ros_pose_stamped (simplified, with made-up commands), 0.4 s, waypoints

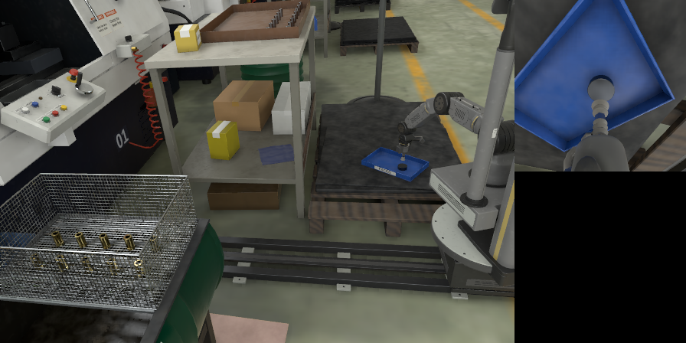R 666 41 96, 4 0 -100, -99 -17 -4, 40. Base. Camera -1123 1020 1246, 85 -9 -51, -16 -98 -9
pose: {position: {x: 0.6664, y: 0.0410, z: 0.0964}, orientation: {x: -0.764, y: 0.645, z: -0.014, w: 0.012}}
gripper: {position: 0.0400}
base: {forward: 0.0000, left: 0.0000, turn_left: 0.000}

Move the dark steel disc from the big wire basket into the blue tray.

pose: {position: {x: 0.6402, y: 0.0388, z: 0.1702}, orientation: {x: -0.758, y: 0.640, z: -0.093, w: 0.088}}
